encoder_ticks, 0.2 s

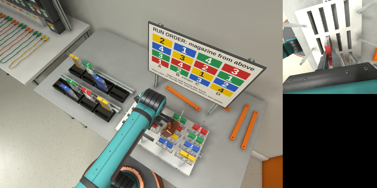R joints -4 -27 124 0 83 90, 380 25 127, 0 0 -100, 100 7 0, 13. Base. Camera 154 -116 905, 37 31 -88, 59 -81 -3
1999,1740,3456,2049,2995,3077,13,0,0,2048

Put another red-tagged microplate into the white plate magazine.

1999,1741,3456,2049,2994,3077,29,0,0,2048
